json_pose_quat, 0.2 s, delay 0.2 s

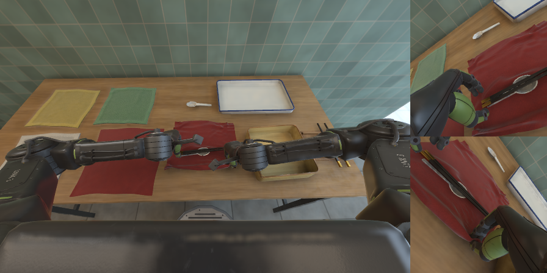R 332 -103 21, -12 -9 -99, 96 23 -14, 0, tips 16 32 123, 23 45 124, 7 45 124, -10 43 56, -22 42 51. L 372 106 50, -5 -8 -100, -98 -16 6, 34, tips 15 -23 124, 24 -71 125, 6 -71 125, -10 -40 66, -21 -39 59. Base. Head 0 57. Camera 93 0 585, 54 0 -84, 0 -100 0
{"right": {"position": [0.332, -0.103, 0.021], "rotation": [0.022, -0.616, -0.784, 0.072], "gripper": 0.000, "thumb": [0.016, 0.032, 0.123], "index": [0.023, 0.045, 0.124], "middle": [0.007, 0.045, 0.124], "ring": [-0.010, 0.043, 0.056], "little": [-0.022, 0.042, 0.051]}, "left": {"position": [0.372, 0.106, 0.050], "rotation": [0.046, 0.762, -0.646, 0.004], "gripper": 0.034, "thumb": [0.015, -0.023, 0.124], "index": [0.024, -0.071, 0.125], "middle": [0.006, -0.071, 0.125], "ring": [-0.010, -0.040, 0.066], "little": [-0.021, -0.039, 0.059]}, "base": [0.000, 0.000, 0.000], "head": [-0.002, 0.999]}

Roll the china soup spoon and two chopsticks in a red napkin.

{"right": {"position": [0.332, -0.102, 0.021], "rotation": [0.028, -0.663, -0.745, 0.071], "thumb": [0.016, 0.045, 0.119], "index": [0.021, 0.039, 0.121], "middle": [0.005, 0.040, 0.121]}, "left": {"position": [0.357, 0.124, 0.054], "rotation": [0.052, 0.738, -0.672, -0.005], "gripper": 0.033, "index": [0.024, -0.071, 0.126], "little": [-0.021, -0.040, 0.059]}}
